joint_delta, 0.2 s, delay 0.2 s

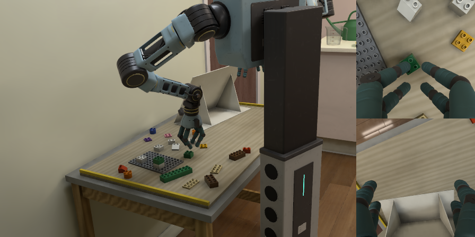R joints 71 82 -84 130 79 -82 -41, 352 -298 1048, 0 0 -100, 0 100 0, 112, tips 19 -66 131, 19 66 131, -19 66 131, -19 -66 131. L joints 52 42 -109 114 -144 66 -6, 293 127 833, 10 -1 -100, -12 -99 0, 15, tips 18 16 131, 19 -15 131, -19 -16 131, -19 16 131. Torso joints 850. Base. Camera -916 1060 1465, 77 -55 -32, -60 -79 -7

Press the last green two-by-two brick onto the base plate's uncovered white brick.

L463503553494531533649501t500499500i500500500m500500500r500500500 B500500500
